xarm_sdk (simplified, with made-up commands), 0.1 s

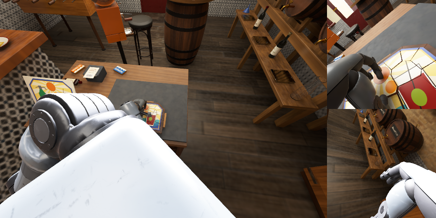R 560 -232 1346, 0 0 -100, 100 0 0, 96, tips 17 -13 122, 29 106 123, 6 107 125, -18 107 121. L 274 433 857, 2 2 -100, -73 -69 -3, 20, tips 17 -21 108, 26 -70 110, 6 -45 63, -14 -42 57. Base. Head 47 57. Camera 97 51 1512, 37 40 -84, 73 -68 0
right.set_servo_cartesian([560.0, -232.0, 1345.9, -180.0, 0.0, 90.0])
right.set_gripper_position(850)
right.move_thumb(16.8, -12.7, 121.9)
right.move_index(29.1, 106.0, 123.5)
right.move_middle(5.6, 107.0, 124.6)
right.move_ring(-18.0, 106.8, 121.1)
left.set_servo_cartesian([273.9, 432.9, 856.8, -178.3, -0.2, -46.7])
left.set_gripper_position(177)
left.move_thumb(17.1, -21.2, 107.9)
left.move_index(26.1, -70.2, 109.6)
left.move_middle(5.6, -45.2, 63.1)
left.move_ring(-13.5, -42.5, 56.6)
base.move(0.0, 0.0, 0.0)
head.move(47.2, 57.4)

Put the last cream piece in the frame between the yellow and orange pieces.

right.set_servo_cartesian([560.2, -231.9, 1345.8, -180.0, 0.0, 90.0])
left.set_servo_cartesian([273.8, 433.0, 855.4, -178.3, -0.2, -46.6])
left.set_gripper_position(45)
left.move_thumb(17.6, -24.7, 106.9)
left.move_index(26.1, -66.2, 108.1)
left.move_middle(5.6, -45.3, 63.1)
left.move_ring(-13.4, -42.5, 56.5)
base.move(0.0, 0.1, 0.0)
head.move(47.1, 57.4)
